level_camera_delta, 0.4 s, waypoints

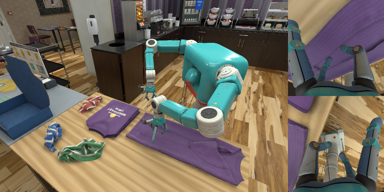R 37 706 1036, 0 100 0, 74 0 67, 31, tips 0 -23 123, 93 0 111, 0 22 122, -95 0 109. L 71 690 656, 1 100 0, -92 0 38, 34, tips 0 24 123, 96 0 108, 0 -24 123, -95 0 110. Base. Camera 1590, -1 55 84, 100 2 0

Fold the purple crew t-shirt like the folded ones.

R489499448499447500503t500499500i503500497m500502501r499500499 L441507512500505501501i500500500m500500500r499500499 B500500500
